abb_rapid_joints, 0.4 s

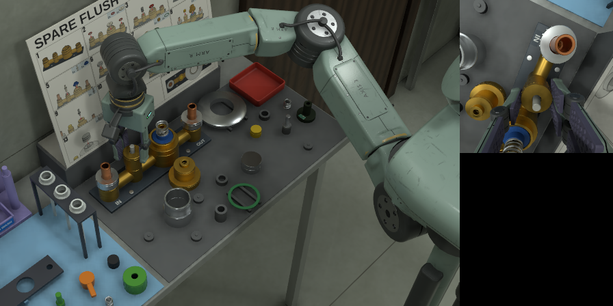R joints 20 109 -87 88 -71 94 -45, 717 236 90, 0 0 -100, 91 41 0, 36. Torso joints 570. Camera -95 815 1246, 45 -47 -76, -70 -72 4
MoveAbsJ [20.4,108.8,-87.0,88.3,-71.2,93.5,-45.3], vmax, fine, tool0;
g_MoveTo 36.2;
Set_torso [569.7];

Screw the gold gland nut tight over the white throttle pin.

MoveAbsJ [20.3,108.8,-87.0,88.0,-71.2,93.6,-45.4], vmax, fine, tool0;
g_MoveTo 51.2;
